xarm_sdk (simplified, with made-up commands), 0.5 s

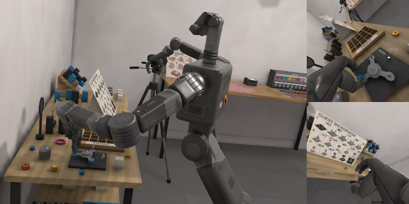R 418 -442 313, 0 1 -100, 99 11 0, 45, tips 15 17 124, 24 77 125, 6 77 126, -10 41 66, -21 39 60. L 446 315 63, 0 0 -100, -35 94 0, 18, tips 15 -27 125, 23 -60 126, 6 -61 125, -10 -43 56, -22 -41 51. Base. Camera -297 1441 690, 33 -90 -27, -92 -38 14
right.set_servo_cartesian([417.5, -441.8, 313.0, 180.0, -0.3, 96.3])
right.set_gripper_position(396)
right.move_thumb(14.7, 17.0, 124.1)
right.move_index(23.8, 76.8, 125.2)
right.move_middle(5.8, 76.6, 125.5)
right.move_ring(-9.7, 40.5, 66.2)
right.move_little(-21.1, 38.8, 59.8)
left.set_servo_cartesian([446.4, 314.6, 63.1, -180.0, -0.1, -159.4])
left.set_gripper_position(158)
left.move_thumb(14.7, -27.3, 124.5)
left.move_index(23.4, -59.8, 125.6)
left.move_middle(6.2, -60.5, 125.0)
left.move_ring(-10.2, -42.8, 55.9)
left.move_little(-21.7, -41.5, 51.0)
base.move(0.0, 0.0, 0.0)

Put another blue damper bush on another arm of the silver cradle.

right.set_servo_cartesian([417.6, -441.9, 313.0, 179.9, -0.3, 96.3])
right.set_gripper_position(399)
right.move_index(23.6, 76.7, 125.1)
right.move_ring(-9.8, 40.6, 66.2)
right.move_little(-20.9, 38.7, 59.9)
left.set_servo_cartesian([536.6, 328.7, 96.7, -180.0, -0.1, -137.8])
left.set_gripper_position(564)
left.move_thumb(14.6, -5.7, 124.3)
left.move_index(23.4, -86.2, 125.3)
left.move_middle(6.3, -85.9, 125.2)
left.move_ring(-10.1, -40.6, 61.6)
left.move_little(-20.8, -39.2, 56.2)
base.move(-0.1, -0.1, 0.0)
